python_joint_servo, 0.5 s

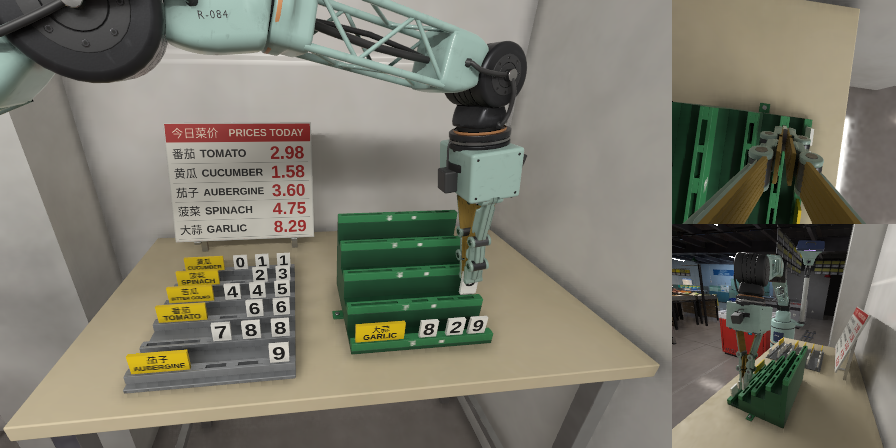R joints -15 62 39 -2 71 16, 1105 281 121, 14 0 -99, 0 -100 0, 5. Torso joints 24. Base. Camera 783 -219 456, 11 90 -41, 99 -12 1
arm.servo_j([-0.267, 1.087, 0.686, -0.039, 1.236, 0.276])
arm.gripper.move(0.005)
torso.move(0.024)
base.move(0.000, 0.000, 0.000)

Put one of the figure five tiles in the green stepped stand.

arm.servo_j([-0.268, 1.090, 0.702, -0.040, 1.217, 0.277])
arm.gripper.move(0.000)
